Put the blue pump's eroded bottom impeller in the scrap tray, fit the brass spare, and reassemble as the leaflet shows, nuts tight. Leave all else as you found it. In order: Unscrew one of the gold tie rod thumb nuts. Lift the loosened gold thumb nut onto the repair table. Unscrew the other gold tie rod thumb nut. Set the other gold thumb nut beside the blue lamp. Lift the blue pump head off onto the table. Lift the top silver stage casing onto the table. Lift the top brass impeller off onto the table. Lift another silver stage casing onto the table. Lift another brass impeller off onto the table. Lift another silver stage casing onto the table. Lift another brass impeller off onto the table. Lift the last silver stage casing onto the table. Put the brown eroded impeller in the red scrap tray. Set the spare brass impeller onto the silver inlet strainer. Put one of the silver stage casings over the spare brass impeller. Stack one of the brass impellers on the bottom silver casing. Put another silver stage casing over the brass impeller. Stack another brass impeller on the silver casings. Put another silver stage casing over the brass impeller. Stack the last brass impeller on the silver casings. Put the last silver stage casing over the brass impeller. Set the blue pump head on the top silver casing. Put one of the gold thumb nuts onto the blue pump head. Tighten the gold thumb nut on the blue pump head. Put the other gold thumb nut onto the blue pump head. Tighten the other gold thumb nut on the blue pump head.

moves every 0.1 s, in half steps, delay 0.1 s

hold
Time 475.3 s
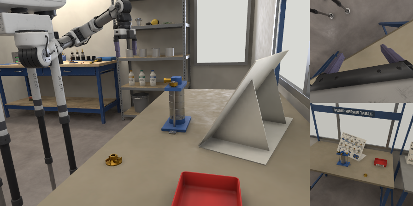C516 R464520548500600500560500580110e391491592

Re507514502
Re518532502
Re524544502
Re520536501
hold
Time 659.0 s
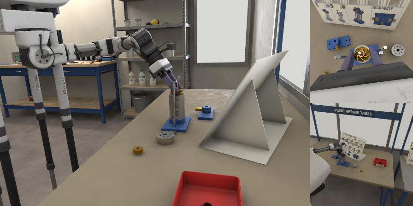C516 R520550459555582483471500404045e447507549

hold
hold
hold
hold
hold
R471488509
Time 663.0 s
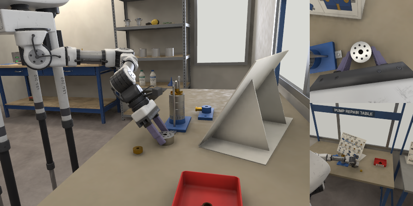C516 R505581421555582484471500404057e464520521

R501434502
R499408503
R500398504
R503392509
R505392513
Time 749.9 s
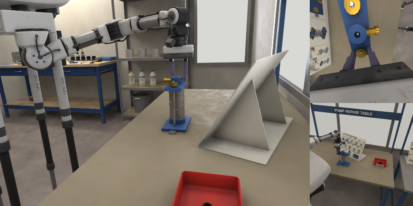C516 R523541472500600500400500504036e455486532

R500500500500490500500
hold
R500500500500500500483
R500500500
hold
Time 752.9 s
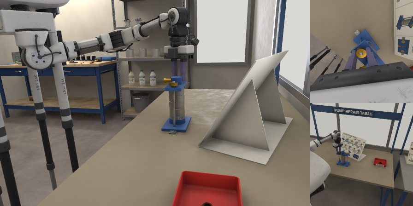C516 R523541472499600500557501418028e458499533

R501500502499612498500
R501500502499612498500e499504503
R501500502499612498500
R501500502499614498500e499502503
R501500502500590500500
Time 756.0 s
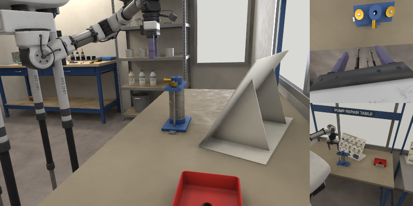C516 R499519479500600500486500401080e443485547

hold
hold
hold
hold
hold
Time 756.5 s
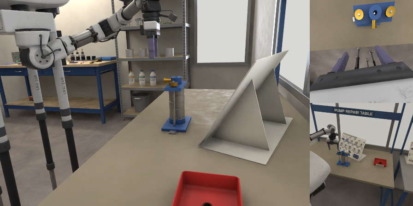C516 R499519479500600500486500401080e443485547

done
